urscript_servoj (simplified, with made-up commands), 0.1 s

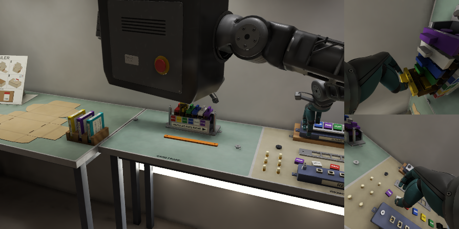R joints -16 82 -10 127 49 -40 29, 424 -327 173, 0 0 -100, 94 35 0, 36, tips 15 21 124, 24 72 125, 6 73 125, -10 40 66. L joints 77 27 -114 94 33 -112 70, 506 262 161, -22 82 -53, -97 -26 1, 15, tips 15 -25 124, 15 -65 125, 7 -45 63, -10 -43 56. Torso joints 440. Base. Camera -686 -541 650, 74 55 -38, 60 -80 0
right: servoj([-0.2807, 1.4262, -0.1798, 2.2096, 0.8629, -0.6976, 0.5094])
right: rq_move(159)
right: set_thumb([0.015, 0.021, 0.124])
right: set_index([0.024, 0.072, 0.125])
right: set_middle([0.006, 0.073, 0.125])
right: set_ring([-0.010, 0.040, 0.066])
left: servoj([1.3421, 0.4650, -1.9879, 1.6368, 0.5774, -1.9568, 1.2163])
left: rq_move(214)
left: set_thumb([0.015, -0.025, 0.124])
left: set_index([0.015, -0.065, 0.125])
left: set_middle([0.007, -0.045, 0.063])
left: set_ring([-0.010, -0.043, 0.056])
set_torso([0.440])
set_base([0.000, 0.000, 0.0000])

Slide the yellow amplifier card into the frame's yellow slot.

right: servoj([-0.2787, 1.4231, -0.1816, 2.2091, 0.8619, -0.6990, 0.5079])
right: set_index([0.024, 0.073, 0.125])
left: servoj([1.3473, 0.4553, -2.0040, 1.6255, 0.5881, -1.9443, 1.2267])
left: rq_move(255)
left: set_thumb([0.019, -0.056, 0.113])
left: set_index([0.021, -0.036, 0.113])
